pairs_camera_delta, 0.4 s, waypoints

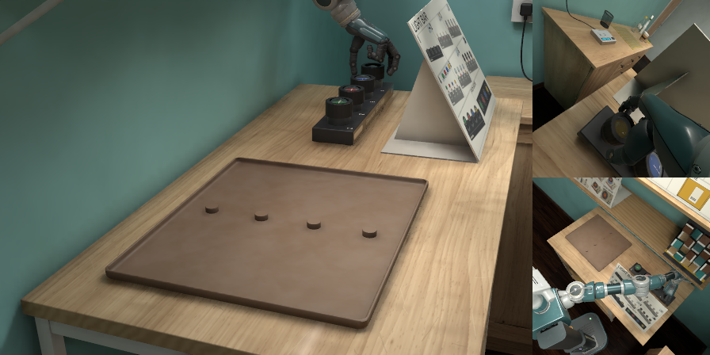R 265 -270 1679, 4 92 38, 99 1 -12, 73, tips 15 3 124, 24 90 125, 6 92 125, -10 41 60, -22 40 54. Base. Camera 494, -3 -92 -39

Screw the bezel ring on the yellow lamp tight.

position x=+0 y=+1 z=+0 rotation rx=-0.3 ry=-5.5 rz=-2.4 grip=-1 thumb thumb_x=+0 thumb_y=+0 thumb_z=+0 index index_x=+0 index_y=+0 index_z=+0 middle middle_x=+1 middle_y=-1 middle_z=+0 ring ring_x=+0 ring_y=+0 ring_z=+5 little little_x=+1 little_y=-1 little_z=+5 | base forward=+0 left=+0 turn_left=+0.0
